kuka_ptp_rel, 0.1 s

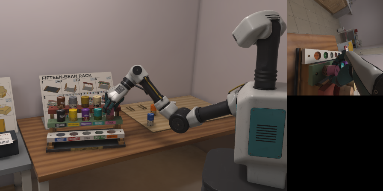R joints 59 12 82 41 -100 -73, 665 -238 156, 46 -12 -88, 23 97 -1, 32, tips 15 21 125, 23 67 125, 6 68 126, -10 43 56, -22 41 51. Torso joints 290. Base. Camera 119 916 612, 30 -91 -28, -95 -32 4

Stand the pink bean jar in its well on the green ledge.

PTP_REL {A1 -0.23, A2 -0.02, A3 0.06, A4 -0.03, A5 0.16, A6 -0.07}
GRIP(17.2)
